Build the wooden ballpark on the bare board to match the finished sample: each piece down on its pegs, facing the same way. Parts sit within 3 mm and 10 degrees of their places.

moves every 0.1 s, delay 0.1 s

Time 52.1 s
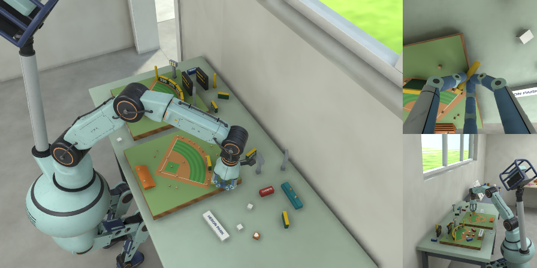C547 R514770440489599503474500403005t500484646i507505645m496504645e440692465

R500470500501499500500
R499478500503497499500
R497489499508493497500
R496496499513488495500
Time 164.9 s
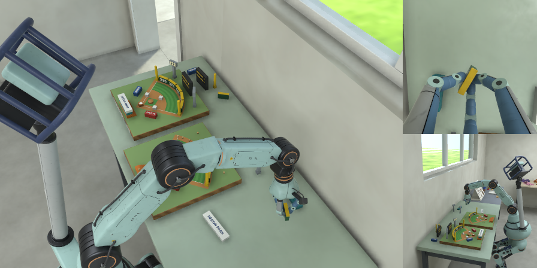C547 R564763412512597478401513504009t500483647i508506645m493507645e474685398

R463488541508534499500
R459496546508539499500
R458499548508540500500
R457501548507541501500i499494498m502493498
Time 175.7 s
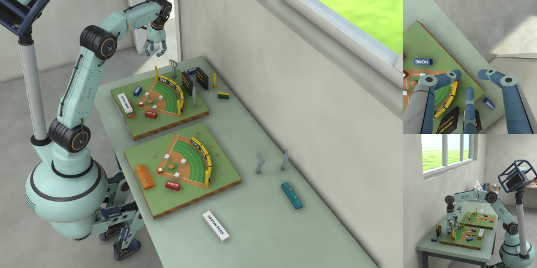C547 R437744612476597510571510570037t500473646i522513646m477513646e402681534

B502509500
B501506500
B501503500
hold
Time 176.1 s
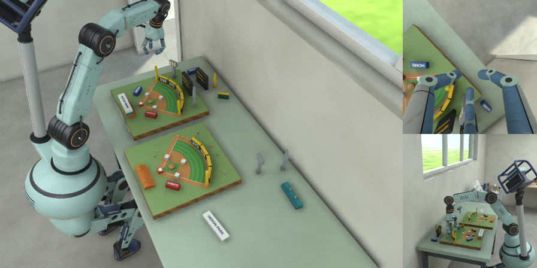C547 R436744614476597510571510570037t500473646i522513646m477513646e400681537

hold
hold
hold
hold
R500495500t500492500i507504500m493504500
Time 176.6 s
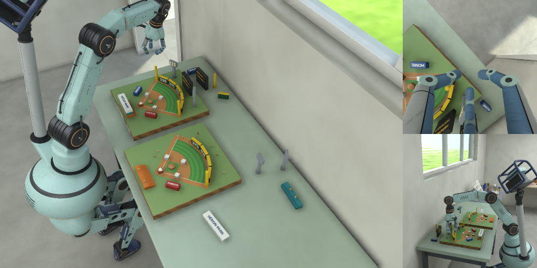C547 R436744614476597511571510570037t500473646i522513646m477513646e400681537

R501490500500501500500
R504491500499504500500
R508494501498509500500
R518497502495520499500
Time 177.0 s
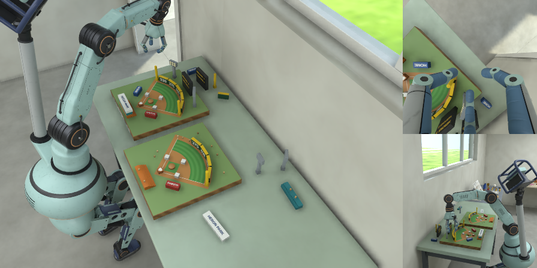C547 R439740614478597511578511562053t500466646i529517646m471517647e401681537

R527499503493530498500
R534500503493537498500
R538500504493542497500
R540501504494545497500
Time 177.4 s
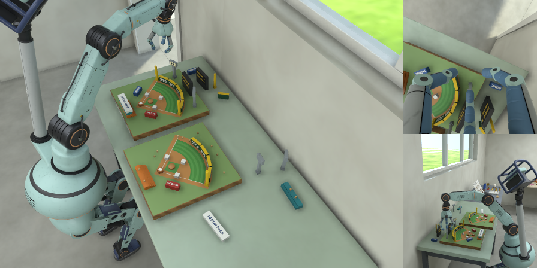C547 R454740615487599510599512509053t500466646i529517646m470517647e407687542

R539501504495544497500
R540502504497545497500
R539506504498545497500
R538514503499543497500
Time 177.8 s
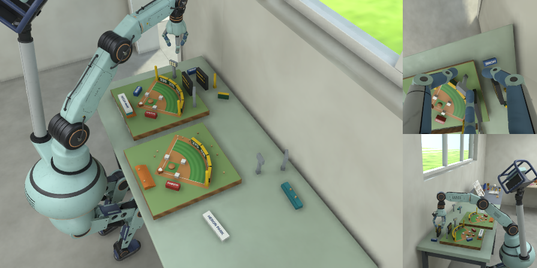C547 R469741617496599511587508452053t500466646i529517646m470517647e415698547

R536523504500541497500
R531533503500534497500
R522539503500526498500
R512541502500515499500
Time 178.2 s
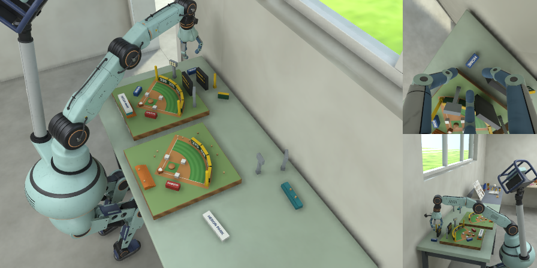C547 R483754618505599510553506415053t500466646i529517646m470517647e420706550

R505540501501506499500
R502533500500502500500
R500525499
R500517500
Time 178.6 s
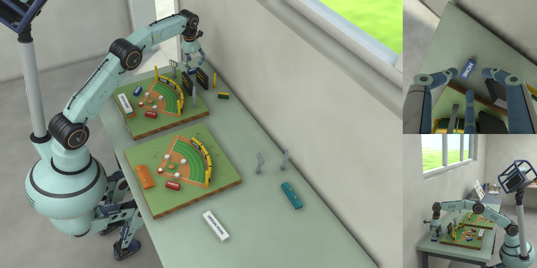C547 R484770618505599509547506412053t500466646i529517646m470517647e420706550

R500507500
hold
hold
hold
R500502500
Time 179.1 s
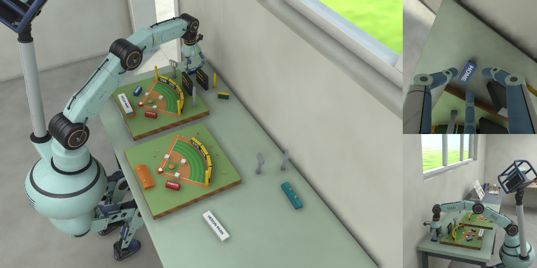C547 R484771618506599510547506412053t500466646i529517646m470517647e420706550

R500504500500499500500
R500509501
R500513501501499499500
R500516500
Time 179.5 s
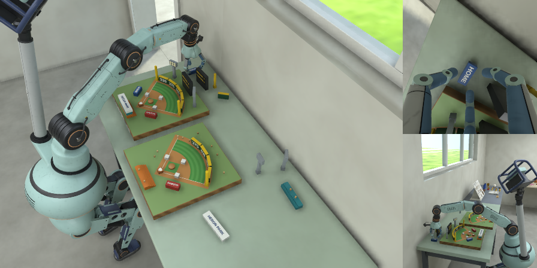C547 R484776619506599510549506413053t500466646i529517646m470517647e420706550

R500514500t500504500i497498500m503498500
R500510500t500503499i496498499m504497499
R500506500t500503500i497498500m503498500
R500502500t500502499i497498499m503498499
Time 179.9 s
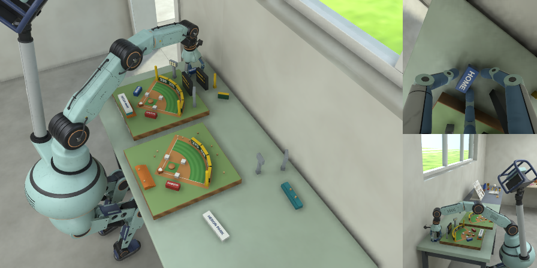C547 R484779618506599510549506413045t500469646i526515646m474515646e420706550

Rt500505499i494497498m506497498
Rt500507499i492495498m508495498
Rt500506499i493496498m507496498
R500500500t500505499i494496499m506497499
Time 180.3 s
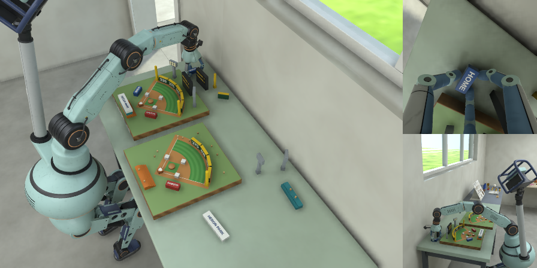C547 R484780618506599510549506413031t500475645i519511644m480511644e420706550

Rt500505499i495497499m505497499
Rt500505499m504497499
Rt500506499i497497499m504497499
Ri497497499
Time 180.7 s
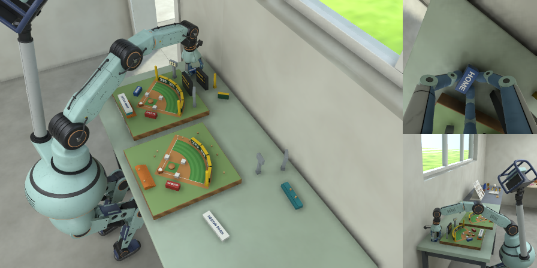C547 R484780618506599511549506413024t500477646i515511644m485511644e420706550

Rt500506498m503496499
Rt500507498i496496499m503496499
hold
R500500500
R500497500
R500491500
R500477499
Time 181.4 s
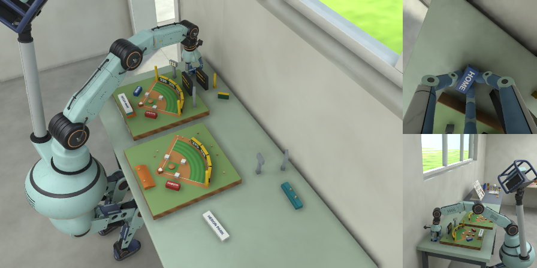C547 R484778619506599511549506413024t500477646i514511644m485511644e420706550

R499464495500499500500i499495498m502495498
R496454484500497500500
R493451471499496501500
R489452456499494501500i498497499m503496499
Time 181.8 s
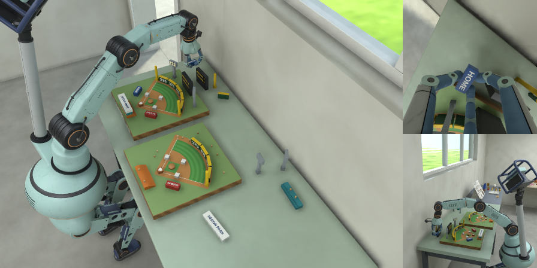C547 R482757609505599511553506415023t500476646i514510644m486510644e417697544

R487455445500492500500
R485467438500491500500
R484480436499490500500
R485492435498490501500
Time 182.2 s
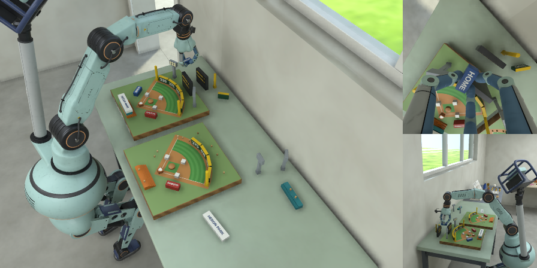C547 R476745587505599512563506422023t500476646i514511644m486510644e405678526

R485498435499490501500
R486500436499490500500
R485500435499490500500
R486500436499491500500
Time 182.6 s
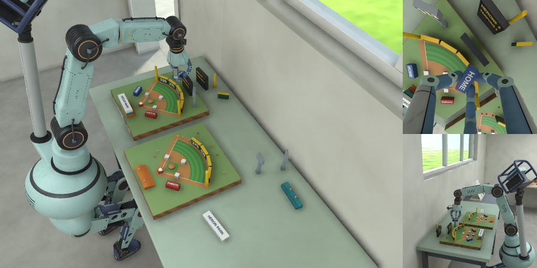C547 R469745555503599512575506434023t500477646i514511644m486510644e392668512

R488500437498491500500
R489501438498491501500
R490501437499490501500
R490501437499490500500
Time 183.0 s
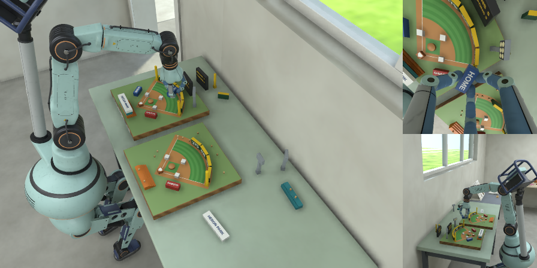C547 R465745532501599512582505443023t500477646i514511644m486510644e381664506

R489500438499491500500
R487500435499490500500
R487501436499490500500
R486506436498491500500
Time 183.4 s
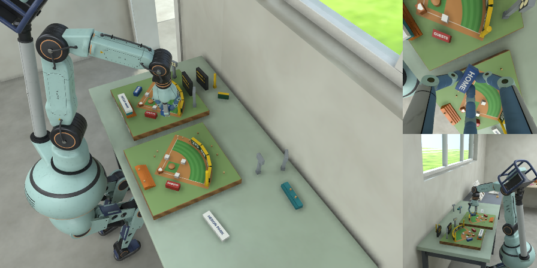C547 R459745504501599512590505456023t500477646i514511644m486510644e375663507

R485511440499491501500
R485520448499492501500
R488530461499495500500
R491537476498497500500
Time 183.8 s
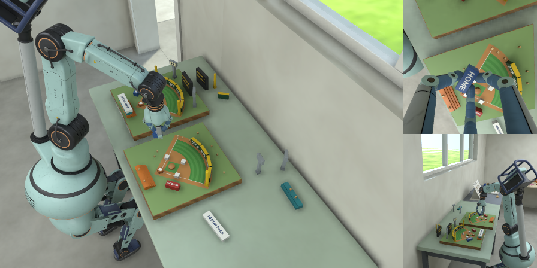C547 R453753483499599512594505466023t500477646i514511644m486510644e378664507

R494538489
R495535495
R496527497
R497516498500500500500
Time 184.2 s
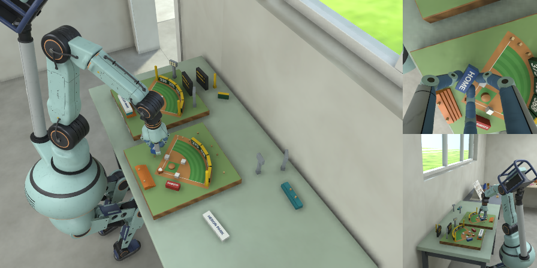C547 R451768479499599511594505467023t500477646i514511644m486510644e382664505

R498507499
R499502500
R500501500
hold
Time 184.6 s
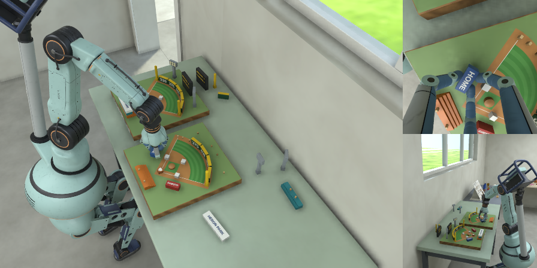C547 R450770479499599511594505467023t500477646i514511644m486510644e383665505

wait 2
R501500500500500501500
R501500500499499502500
R501500500499499503500
R501501501
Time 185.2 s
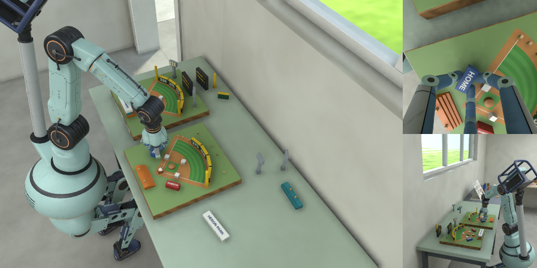C547 R451770479497599510594506468023t500477646i514511644m486510644e384665504

R500502501500500501500
R500503500
R500503500
R500503500
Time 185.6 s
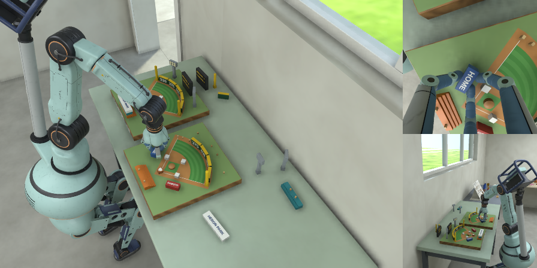C547 R451771479495599510594508468023t500477646i514511644m486510644e385665504

R500503500
R500503500
R500503500
R500503500
